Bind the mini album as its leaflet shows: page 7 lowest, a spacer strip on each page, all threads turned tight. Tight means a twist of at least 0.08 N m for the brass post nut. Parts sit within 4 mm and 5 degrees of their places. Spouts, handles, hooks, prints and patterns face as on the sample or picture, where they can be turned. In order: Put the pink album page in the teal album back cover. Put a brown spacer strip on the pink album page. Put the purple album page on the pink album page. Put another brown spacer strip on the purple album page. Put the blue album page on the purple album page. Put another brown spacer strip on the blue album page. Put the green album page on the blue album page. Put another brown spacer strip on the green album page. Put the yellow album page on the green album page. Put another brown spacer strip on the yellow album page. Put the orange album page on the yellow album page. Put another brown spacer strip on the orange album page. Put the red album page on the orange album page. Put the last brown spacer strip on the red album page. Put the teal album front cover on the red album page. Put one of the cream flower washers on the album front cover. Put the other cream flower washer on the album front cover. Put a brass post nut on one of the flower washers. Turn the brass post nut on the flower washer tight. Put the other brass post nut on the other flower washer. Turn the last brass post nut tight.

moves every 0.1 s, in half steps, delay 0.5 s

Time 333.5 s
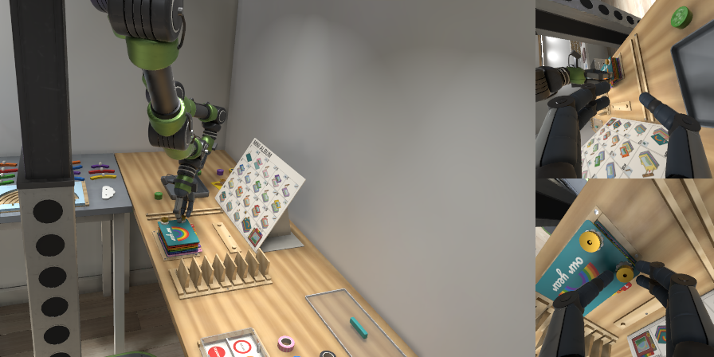C523 R451684595500600501503499600030t500476646i512523647m488523647e447588535 L452665663480550416504586551040t500529646i512472647m488472647e425589629

R501498498501362498500
R499498497501362498500
R499498497501362498500
R499498497501362498500
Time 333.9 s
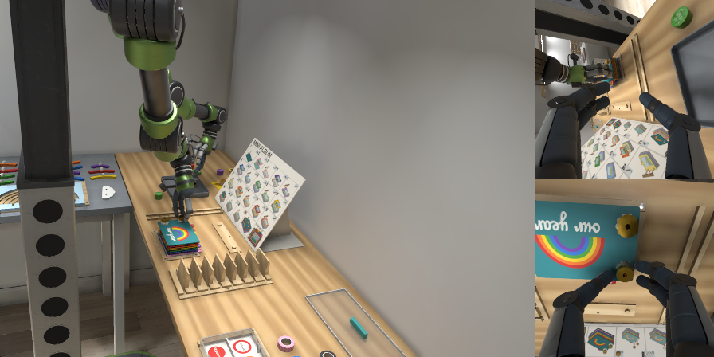C523 R451684595499600500437499578030t500476646i512523647m488523647e443592530 L452665663480550416504586551040t500529646i512472647m488472647e425589630

R499500497500362500500
R499500497500364500500
R499500497502370501500
R499498497502382501500
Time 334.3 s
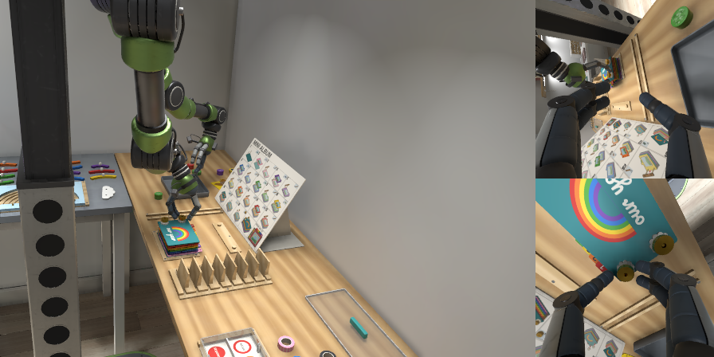C523 R451684595499600499400499508030t500476646i512523647m488523647e442599516 L452665663480550416504586551040t500529646i512472647m488472647e425588630

R501498498502396501500
R500496500503426499500
hold
R500498500
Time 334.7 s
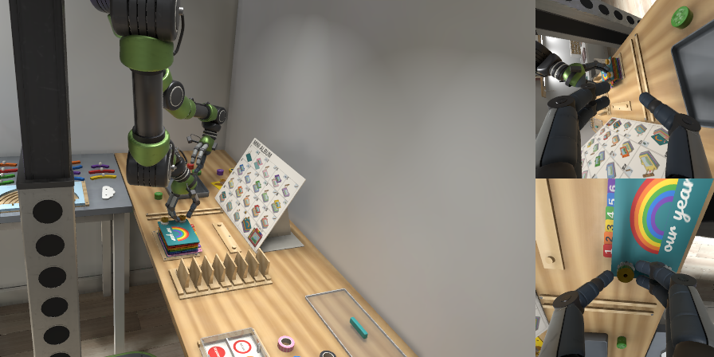C523 R451684595500600498426499433030t500476646i512523647m488523647e444603501 L452665663480550416504586551040t500529646i512472647m488472647e425588630

Rt500504500i500496500m500496500
Rt500506500i500494500m500494500
hold
Rt500506500i500494500m500494500
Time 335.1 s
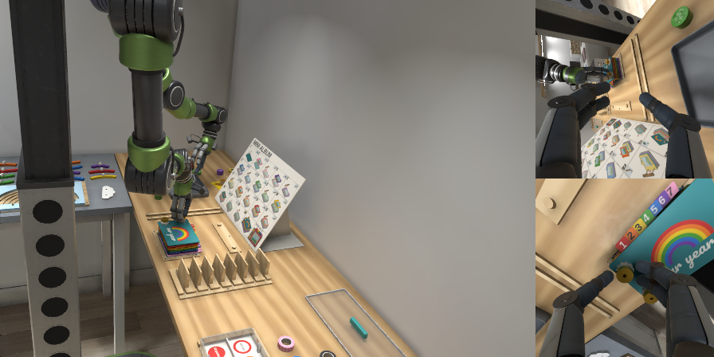C523 R451684595500600499479499402030t500476646i512523647m488523647e445604495 L452665663480550416504586551040t500529646i512472647m488472647e425588630

Rt500506500i500494500m500494500
Rt500501500i500494500m500494500
Rt500503499i500497499m500497499
Rt500509496i500494497m500493497
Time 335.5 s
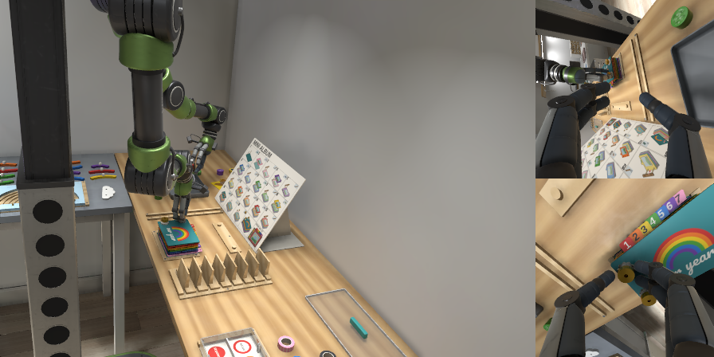C523 R451684595501600500485500401025t500479646i512520647m488520647e445604495 L452665663480550416504586551040t500529646i512472647m488472647e425588630

Rt500515493i500490495m500489495
Rt500517493i500489495m500488495
R499498497500504500500m500488495
R500498496500530500500
R500498496500562500500
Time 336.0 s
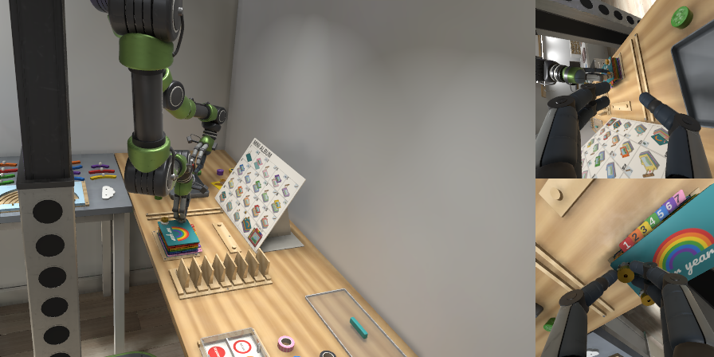C523 R451684595501600500485500401016t500482646i512515647m488516648e445604495 L452665663480550416504586551040t500529646i512472647m488472647e425588630

R500498496502590501500t500515494
R500498496503612499500
R501498498503628499500
R501498498501636498500
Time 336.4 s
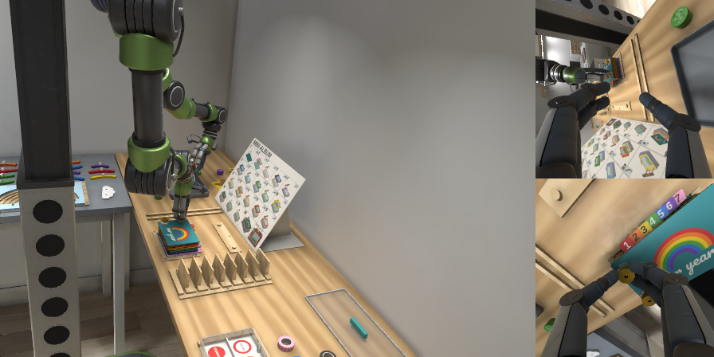C523 R451684595501600499483500401014t500484645i512514646m488515647e445604495 L452665663480550416504586551040t500529646i512472647m488472647e425588630

R501498498501640498500
R501496498501640498500
R501496498499640497500
R499496497499638497500
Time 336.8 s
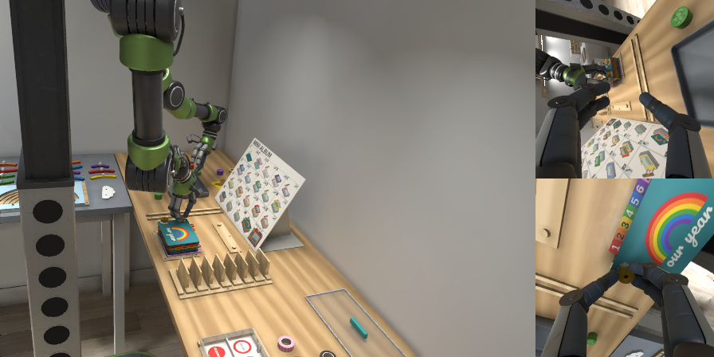C523 R451684595499600499437499423013t500484645i512514646m488515647e444604498 L452665663480550416504586551040t500529646i512472647m488472647e425588630

R499496497498638499500
R499496497498640499500
R501496498498640499500
R499496497498640499500
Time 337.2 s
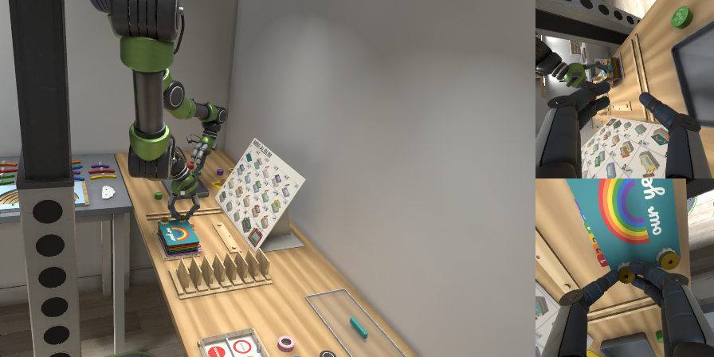C523 R451684595499600500400499493013t500484645i512514646m488515647e442601510 L452665663480550416504586551040t500529646i512472647m488472647e425588630

R499496497499638502500
R499496497499638502500
R499498497499640502500
R499498497499640502500
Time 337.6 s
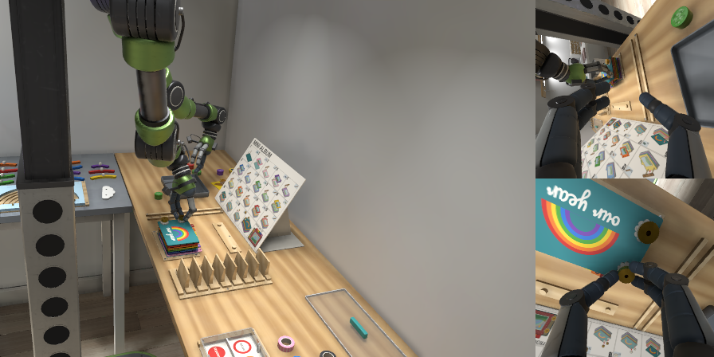C523 R451685594500600501426499567014t500484645i512514646m488515647e442594525 L452665663480550416504586551040t500529646i512472647m488472647e425588630

R497498497501640503500
R497498497501640503500
R497498497501640503500
R497498497501640503500
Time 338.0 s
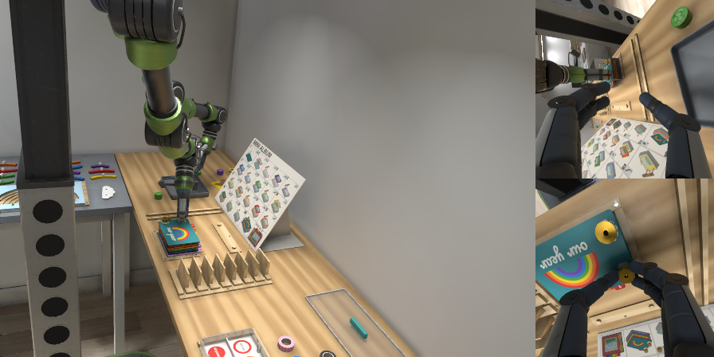C523 R451684595500600500498500600013t500484645i512514646m488515647e446588535 L452665663480550416504586551040t500529646i512472647m488472647e425588630

R497498497502640501500
R497498497502640501500
R497498497504640502500
R498498495504640502500
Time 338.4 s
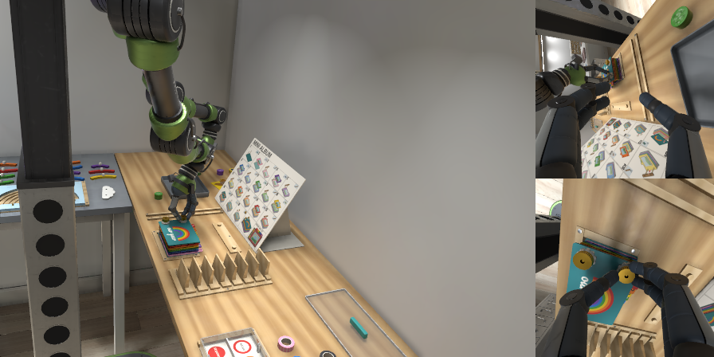C523 R451684595501600500571499570013t500484645i512514646m488516647e452591531 L452665663480550416504586551040t500529646i512472647m488472647e425589630

R500498496504640502500
R500498496504640502500
R498500495504636502500
R498500495504626500500
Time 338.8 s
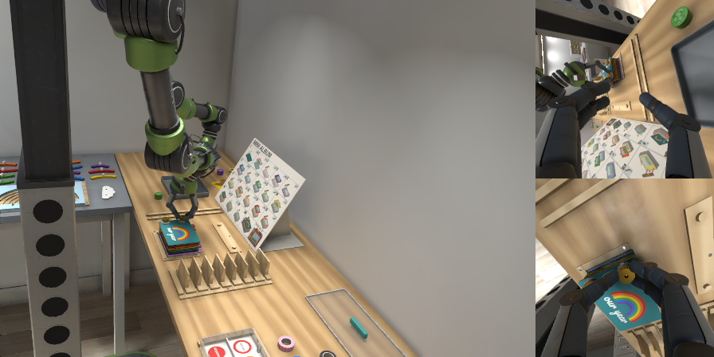C523 R451684595501600499600499497013t500484645i512514646m488516647e452598517 L452665663480550416504586551040t500529646i512472647m488472647e425589630

R498500495503614499500
R497498497503588499500t500508498i500495499m500493498
Rt500501500i500501500m500500501
Rt500499500i500502500m500502500
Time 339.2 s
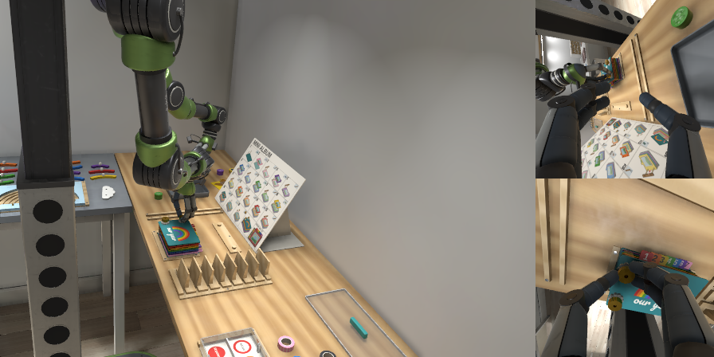C523 R451684595501600499566499425013t500484645i512514646m488515647e449603502 L452665663480550416504586551040t500529646i512472647m488472647e425589630

Rt500498500i500503500m500503500
Rt500497499i500504500m500504499
Rt500495499i500507500m500506500
Rt500494499
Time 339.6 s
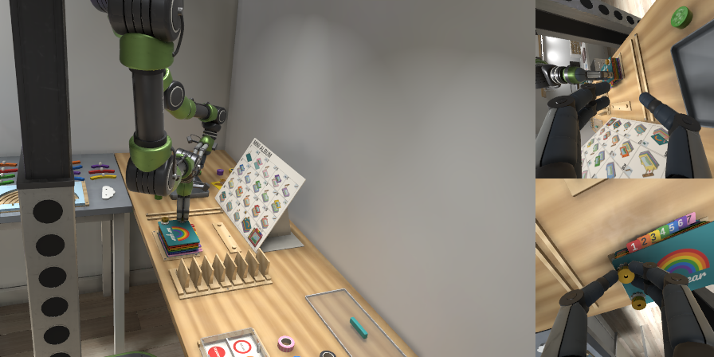C523 R451684595500600499510499401014t500483646i512514646m488515647e446604495 L452665663480550416504586551040t500529646i512472647m488472647e425588630

Rt500496500
R499500497502494501500
R500500496500466500500
R500500496500434500500
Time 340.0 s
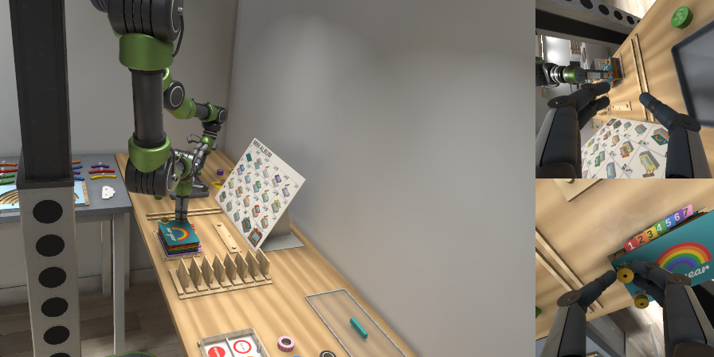C523 R451684595500600499506499400021t500480645i512518646m488519647e446604495 L452665663480550416504586551040t500529646i512472647m488472647e425588630

R499498497500406500500
R498498499502386501500
R498498499501372503500
R497498501501364503500
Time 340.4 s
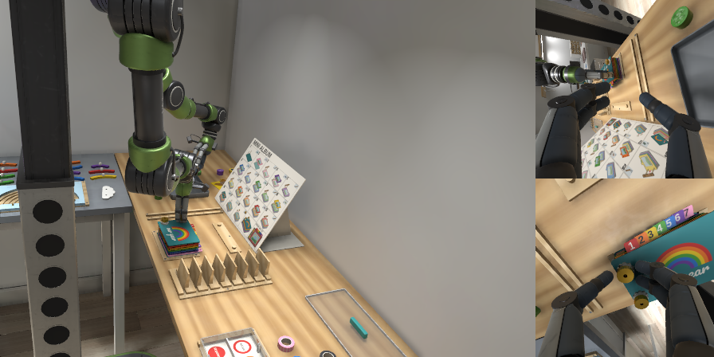C523 R451684595500600500508500400030t500475645i512523646m488523647e446604495 L452665663480550416504586551040t500529646i512472647m488472647e425588630

R497496501501362503500
R498498499501362503500
R499496497499362502500
R500498496499362502500
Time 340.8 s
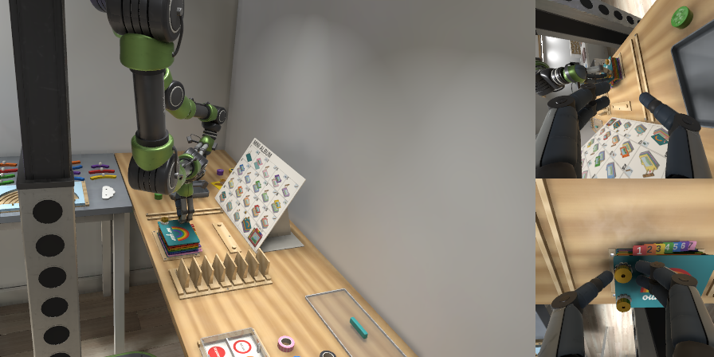C523 R451685594501600499558499419031t500475645i512523646m488523647e447604498 L452665663480550416504586551040t500529646i512472647m488472647e425588630

R500496496497362501500
R500498496497362501500
R499496497498362499500
R500496496498362499500
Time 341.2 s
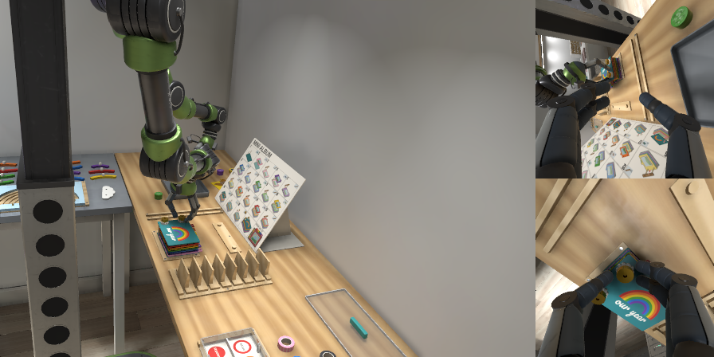C523 R451685595500600501599500486031t500475645i512523646m488523647e451601510 L452665663480550416504586551040t500529646i512472647m488472647e425588630

R499496497498362499500
R499496497498362499500
R499498497498362499500
R499498497498364499500
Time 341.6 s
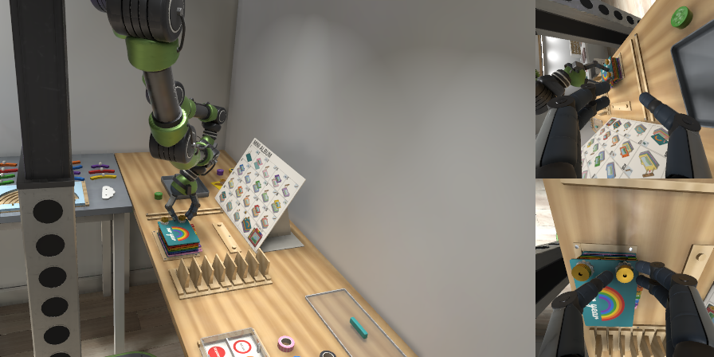C523 R451685595500600501579500562031t500475645i512523646m488523647e453594525 L452665663480550416504586551040t500529646i512472647m488472647e425589630

R499498497498364499500
R499498497498362499500
R500498496498362499500
R501498498501362498500
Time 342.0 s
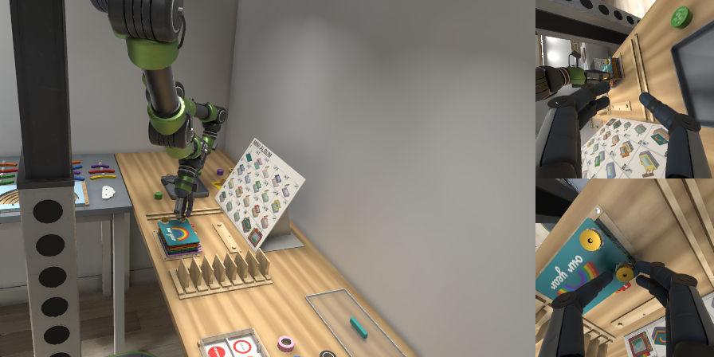C523 R451685595500600500509500600031t500475645i512523646m488523647e449588535 L452665663480550416504586551040t500529646i512472647m488472647e425589630

R501498498501362498500
R499498497501362498500
R499498497501362498500
R499498497501364498500
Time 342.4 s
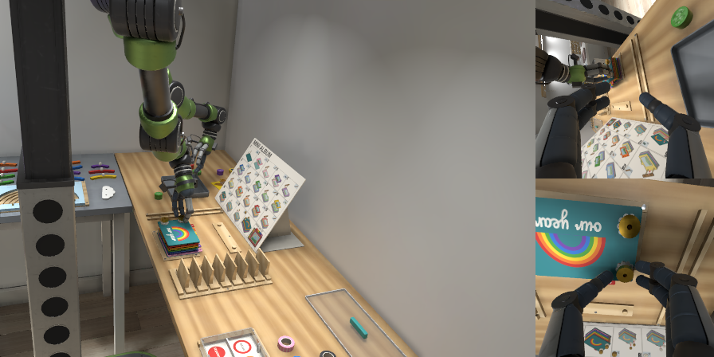C523 R451685595499600500434500575031t500475645i512523646m488523647e443591531 L452665663480550416504586551040t500529646i512472647m488472647e425589630

R499500497501364498500
R499500497500362500500
R499500497500366500500
R499498497502378501500
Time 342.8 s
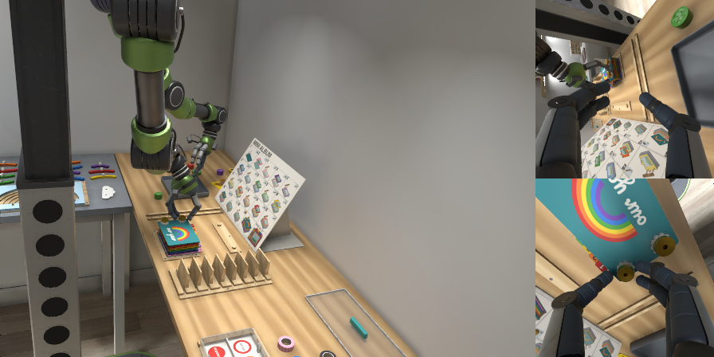C523 R451684595500600500400500504031t500475645i512523646m488523647e442598517 L452665663480550416504586551040t500529646i512472647m488472647e425588630

R499498497502390501500
R500498500504416502500
R502498501504450500500
hold
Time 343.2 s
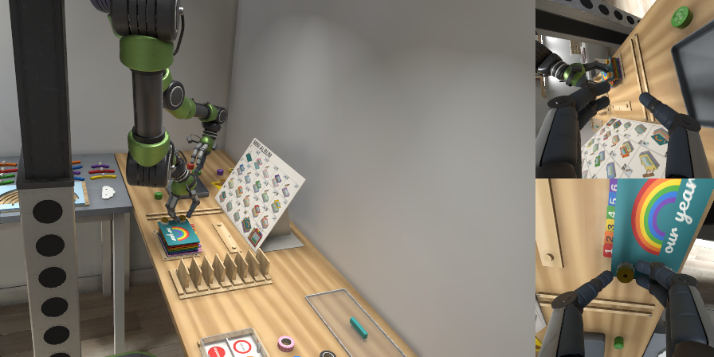C523 R451685595500600499428499431031t500475645i512523646m488523647e443603502 L452665663480550416504586551040t500529646i512472647m488472647e425588630

Rm500498499
Rt500504500i500496500m500494499
Rm500495500
Rt500504500i500496500m500496500
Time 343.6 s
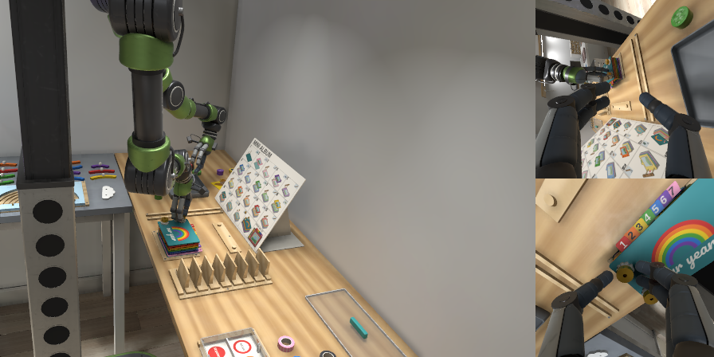C523 R451684595500600500480500402031t500475645i512523646m488523647e445604495 L452665663480550416504586551040t500529646i512472647m488472647e425588630

Rt500504500i500496500m500496500
Rt500504500i500496500m500495500
Rt500504500i500496500m500498500
Rt500504500i500496500m500501500
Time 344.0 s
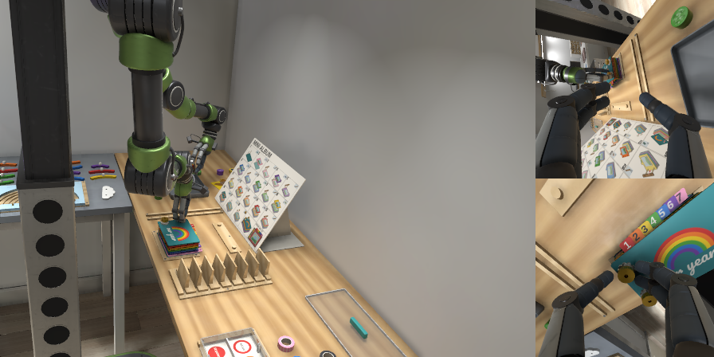C523 R451684595500600501485501401027t500477645i512521646m488520646e445604494 L452665663480550416504586551040t500529646i512472647m488472647e425588630

Rt500499500i500495500
Rt500503499i500498499m500496499
Rt500508497i500494498m500491498
hold
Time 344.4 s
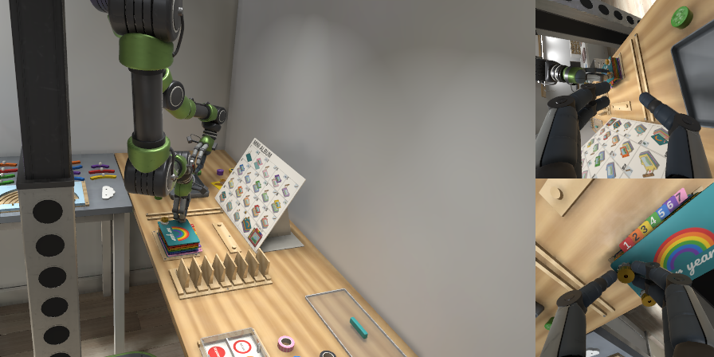C523 R451684595500600501485501401018t500482645i512516646m488517647e445604494 L452665663480550416504586551040t500529646i512472647m488472647e425588630

Rt500509496i500493497m500492497
R499500497500520500500t500510496i500493497m500492497
R499500497498554499500i500492497m500491497
R499498497500584500500t500511496
R499498497500608500500i500491497m500490497
R501498498503622499500t500513495i500490496m500489496
R501498498501632498500t500514494m500489496
R501498498502634496500i500490496
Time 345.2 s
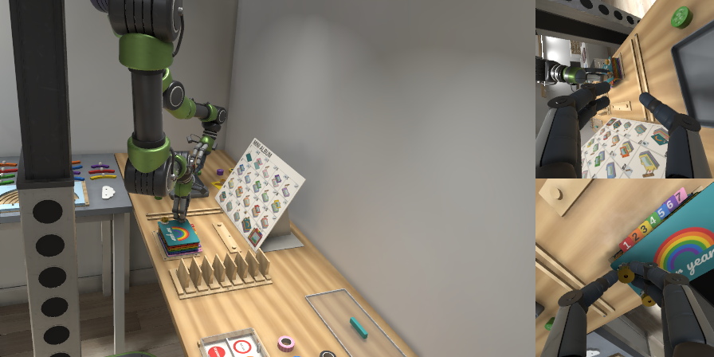C523 R451685595500600501479501402015t500483645i512515646m488515647e445604495 L452665663480550416504586551040t500529646i512472647m488472647e425588630

R499498497501636498500
R499498497501636498500t500514495
R499496497499636497500
R499496497498634499500
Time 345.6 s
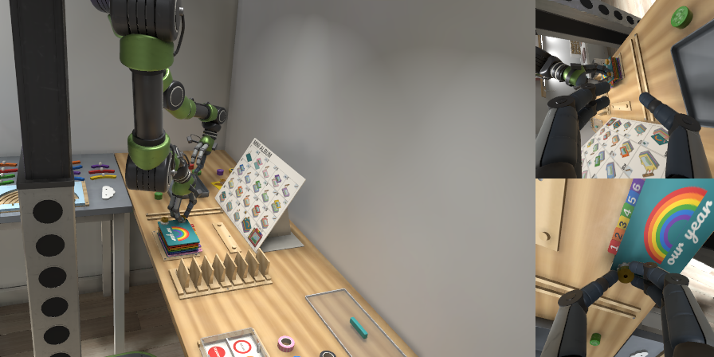C523 R451685595499600499433499426014t500483645i512514646m488515647e444603499 L452665663480550416504586551040t500529646i512472647m488472647e425588630

R499496497498634499500
R499498497500634500500
R499498497500634500500
R499498497499634502500
